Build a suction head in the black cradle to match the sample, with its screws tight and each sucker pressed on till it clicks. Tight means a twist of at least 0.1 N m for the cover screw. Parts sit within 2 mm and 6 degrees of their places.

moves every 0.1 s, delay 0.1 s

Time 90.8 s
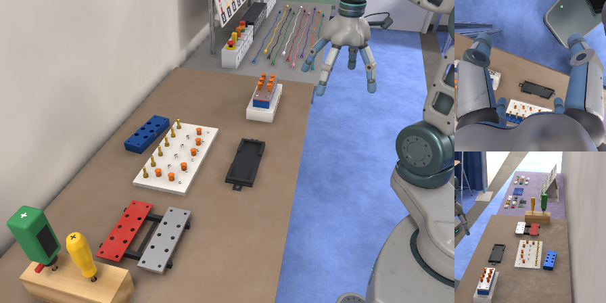C539 R574600455500600500437500423161t500407658i593500658m500593658r407500658e613544395

hold
R500497500
R500490500e500491500
R500482500e500482500
R500477500e500477500
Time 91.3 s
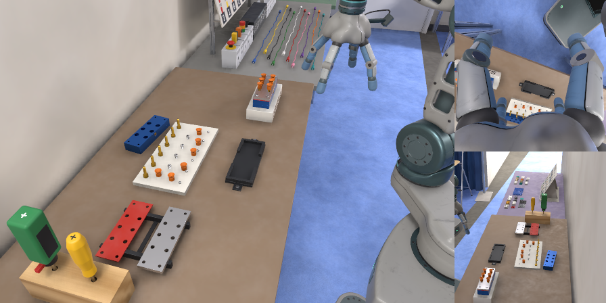C539 R574596455500600500437500423161t500407658i593500658m500593658r407500658e613540395

R500479500e500478500
R500485500e500483500
hold
R500499500
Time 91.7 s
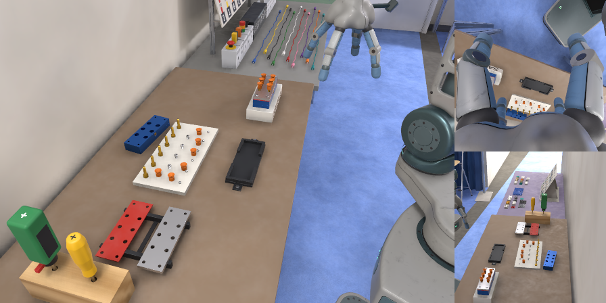C539 R574590455500600500437500423161t500407658i593500658m500593658r407500658e613533395

hold
hold
hold
B505500505
B517500517
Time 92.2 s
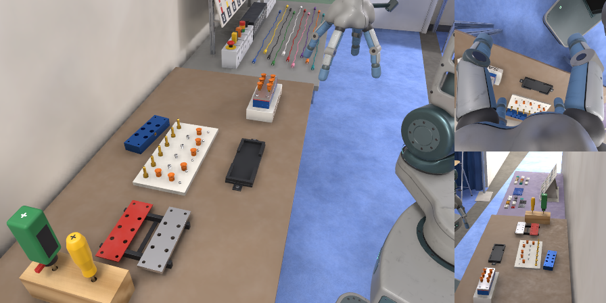C539 R574590455500600500437500423161t500407658i593500658m500593658r407500658e613534395

B531501533
R496501501 B543502547
B552503556
B557503559
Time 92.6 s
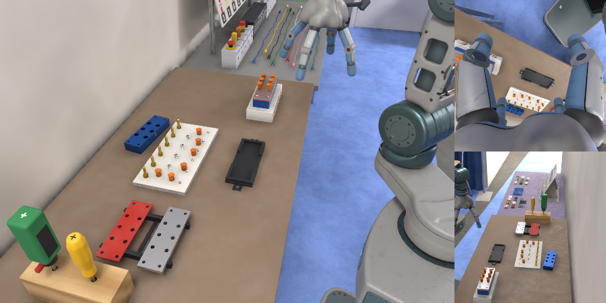C539 R555590457499600500444500417161t500407658i593500658m500593658r407500658e598534401

B558503560
B555503557
B548502550
B537501537
